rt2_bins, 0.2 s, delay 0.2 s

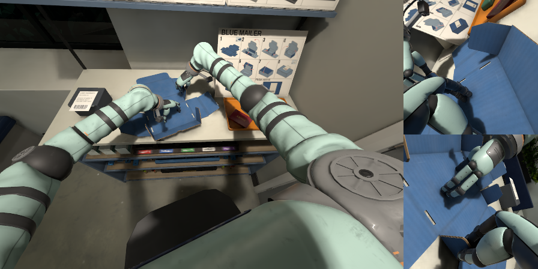R 668 -169 50, 30 -7 -95, -5 99 -9, 1, tips 12 31 105, 18 44 106, 3 44 106. L 557 -75 14, 1 -1 -100, -46 89 -1, 74, tips 12 3 105, 18 -83 105, 3 -83 105. Base. Camera 138 -28 531, 46 -23 -86, -37 -93 6

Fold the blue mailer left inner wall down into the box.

0 110 127 128 131 107 127 255 129 130 126 128 126 127 128 126 127 128 128 128 128 128 128 19 128 128 128 128 128 128 128 128 128 128 128 128
